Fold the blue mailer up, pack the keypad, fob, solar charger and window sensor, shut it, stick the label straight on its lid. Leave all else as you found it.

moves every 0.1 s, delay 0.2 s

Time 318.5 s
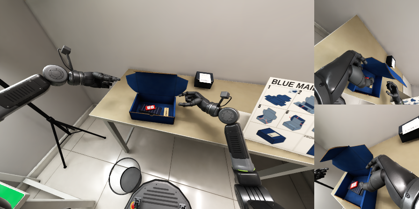C547 R534596352404525515516501599032t515514625i515579626m506543574r490540566l479539560e586624253 L449575367598522501512450415032t515485624i515421625m506456574r490460566l479461559e373558273 E506541

R523486503501500496500t500501500m500500501r501500500l501500500 L501507515516508503500
R521486507501500497500i500501500m500500501r500500501l500500501 L501508515516509503500t500501500i500499500
R516487514501500498500r499500500 L501507514516509502500
R512488521501500498500t500501500i500499500 L501507514516509502500
R509489524501500498500 L501507514516508502500t500495500i500504500m500500499r500500499l500500499
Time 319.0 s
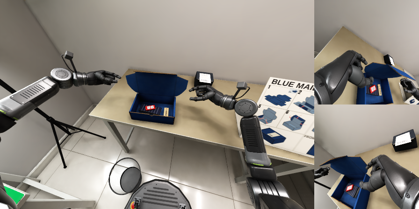C547 R546589354406531515515500599030t515516624i515578626m506543574r491540566l479539559e595617257 L447579374596527493500474403030t515484624i515422625m506457575r490460566l478461560e377564280 E506541

R508489523501500498500 L501506514515508502500t500499500i500501500r499500500l501500500
R505493513 L501503508509505502500t500495500i500504500r500500499l501500499
L501500502504502501500t500502500i500499500r500500501l501500500
R501499498
hold
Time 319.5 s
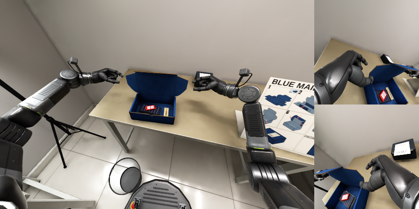C547 R552584365407534515515498599029t515517624i515577626m506543575r490540566l479539560e596611267 L447584382593534486485502401026t515482624i515425625m506456574r490460566l479461559e385572287 E506541

Li500499500
L501499499
R501500500 Lr500500499
hold
R501499499
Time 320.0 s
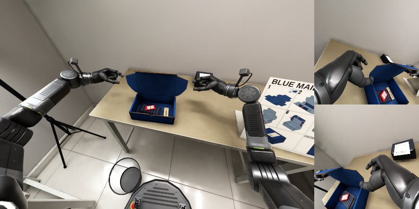C547 R552584365407534515515498599029t515517624i515577626m506543575r490540566l479539560e596611267 L447584382593534486484503401028t515483624i515424625m506457574r490460567l479461559e385572288 E506541

hold
hold
R491499501t500501500i500498500 L511499498t500499500i500501500
R482499503t501508499i501492499m500500498r500500499l500500499 L520499497t500493499i500507499m500500499r500500499l500500499
R480499503t500502500i500498500m500500499r501500500 L522499496t500498500i500501500m500500501r499500500l499500500
R484499502t500504500i500495500 L517498497t500496500i500503500m500500501r500500501
